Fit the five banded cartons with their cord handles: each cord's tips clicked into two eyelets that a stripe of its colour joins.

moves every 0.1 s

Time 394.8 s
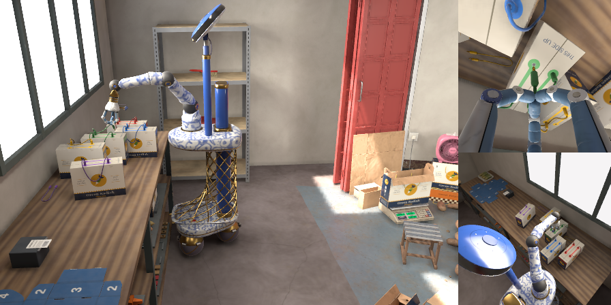C521 R307693881479597487507488401001t500492633i508505634m493504631e399626910

R498513499
R497511498
R496508498
R497505499
R499503500
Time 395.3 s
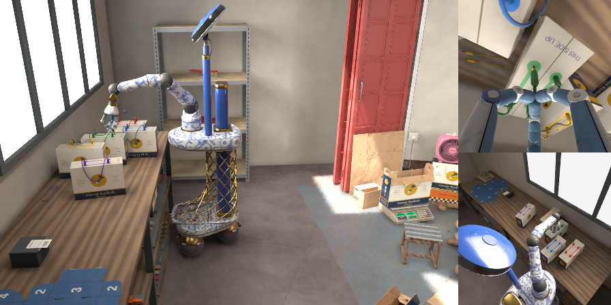C521 R305699880479597487507488401001t500492633i508505634m493504631e397628909

R501502501
R503502503
R505501505
R504501505
R502501503
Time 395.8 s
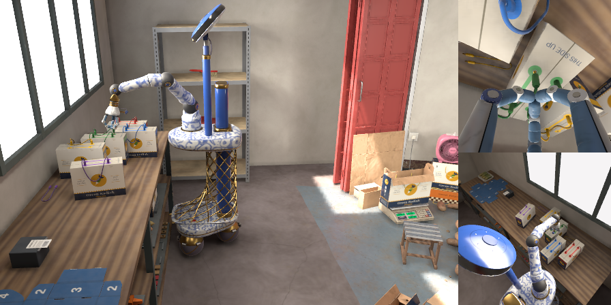C521 R307700882479597486507488401001t500492633i508505634m493504631e398626910

hold
hold
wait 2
R500502500t500506496i492495494m503498498
R500504500t500507495i489493492m506497496
R500507500
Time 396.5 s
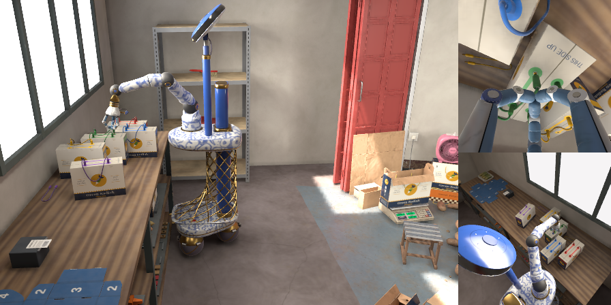C521 R307701882479597487507488401001t500492633i508505634m494504630e398626910

R500510501t500507495
R500511501
R500512500t500508494i489492491
R500513500t500509493i487491489m507495494e499506495
R500513500t500510493i485490488m509494493
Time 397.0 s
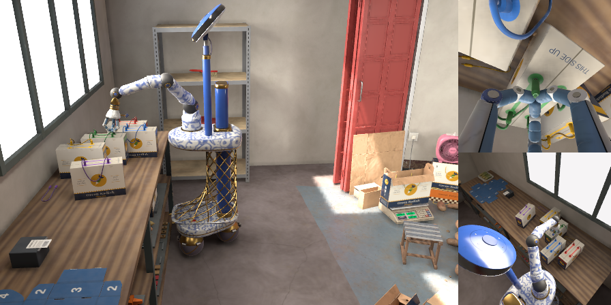C521 R307706882479597486507488401000t500493632i508506633m494504630e398628908

R501512500t500511492i484489487m510493491
R500511500t500512492i482488486m512493490
Rt500513491i481487484m513492488
Ri481487485
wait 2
R500503500t500510493i484488487m510493490
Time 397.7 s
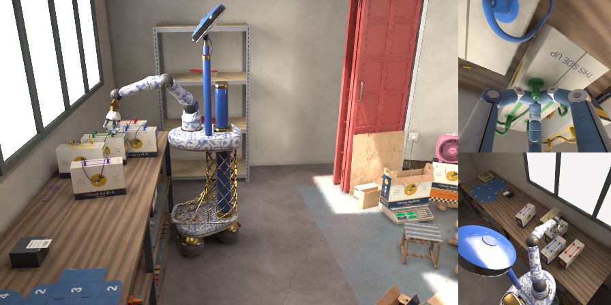C521 R307708882479597486507488401000t500494631i507506632m495504631e398629908

R500501500t500502497i493494494m502498495
R500501500t500492500i504500499m493503500
Rt500489502i508503501m489506502
R500500500t500488503i510503502m490506503
R500496501t500492502i509503502
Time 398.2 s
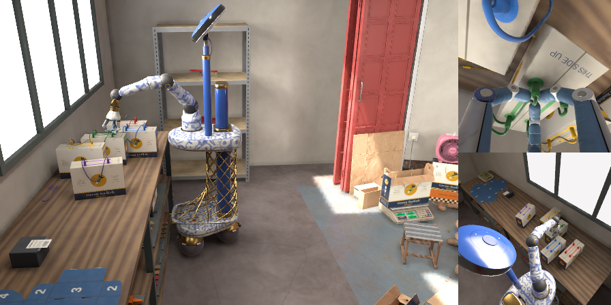C521 R307708882479597487507488401015t500484632i513508632m487508632e398628908

R500489501t500498500i504501501m497501501
R500483501i500501500
R497481503500499500500i499500500
R492481507501497500500t500501500
R484489514502494501500i499499500
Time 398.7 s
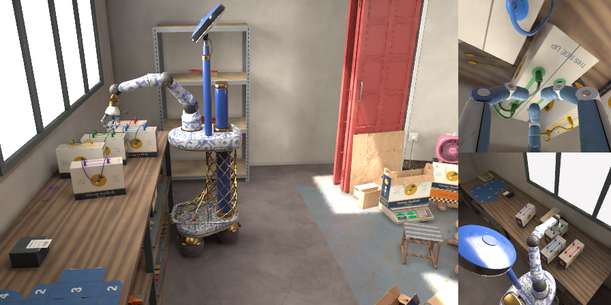C521 R306700883479597487508488401021t500481632i516510633m484509632e397626911

R476497520502491502500
R468501527503488502500e475510508
R463501532504486503500
R460501536505485504500
R458501539505484505500
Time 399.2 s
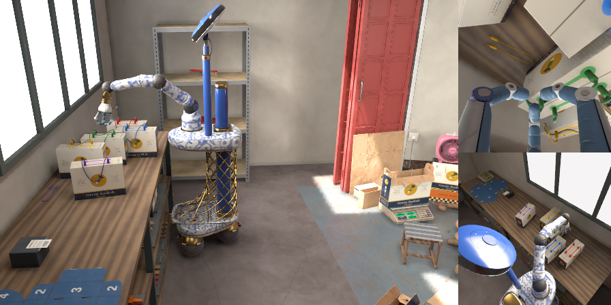C521 R288699900478597489532497405020t500482632i516509633m484509632e383632917

R458502539504484507500
R460503538504484507500
R464507535505485507500
R468514530505486507500e479516514
R475524523504487505500e481519510
